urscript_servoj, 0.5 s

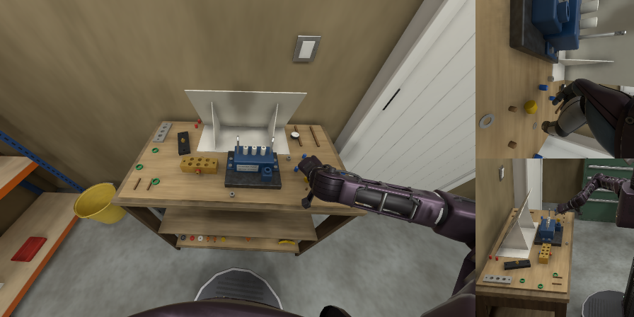R joints 73 60 -97 128 14 -74 37, 491 -222 74, 38 -56 -74, 83 55 1, 21, tips 12 16 104, 13 63 105, 5 36 62, -9 34 55, -18 33 50. Torso joints 660. Base. Head 6 49. Camera 128 6 538, 65 7 -75, 11 -99 0
servoj([1.2725, 1.0497, -1.6883, 2.2418, 0.2435, -1.2980, 0.6374])
rq_move(187)
set_thumb([0.012, 0.016, 0.104])
set_index([0.013, 0.063, 0.105])
set_middle([0.005, 0.036, 0.062])
set_ring([-0.009, 0.034, 0.055])
set_little([-0.018, 0.033, 0.050])
set_torso([0.660])
set_base([0.000, 0.000, 0.0000])
set_head([0.1061, 0.8540])

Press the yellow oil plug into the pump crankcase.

servoj([1.2359, 1.0223, -1.7084, 2.2260, 0.1625, -1.3323, 0.6464])
rq_move(188)
set_middle([0.005, 0.037, 0.062])
